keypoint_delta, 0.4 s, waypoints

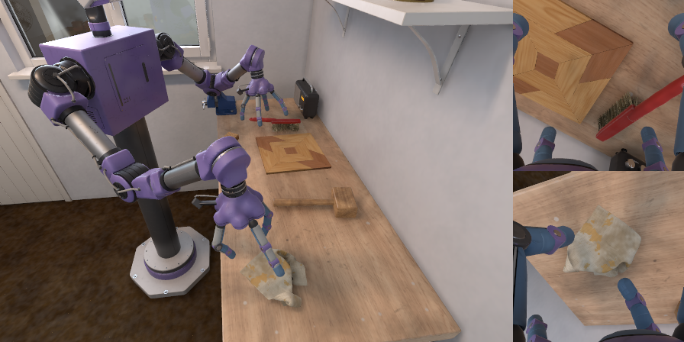R -20 614 451, 16 98 -11, 80 -6 60, 85, tips 0 -52 179, 144 0 160, 0 52 179, -140 0 163. L 41 606 1199, 18 97 -16, -97 20 16, 195, tips 0 110 179, 110 0 179, 0 -110 179, -110 0 179. Camera 754, 1 63 78, 100 -1 0

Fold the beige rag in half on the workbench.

R517504523503501504473506524t500500501i503500497m500500500r494500494 L500500500500500500500500500i500500500m500500500r500500500
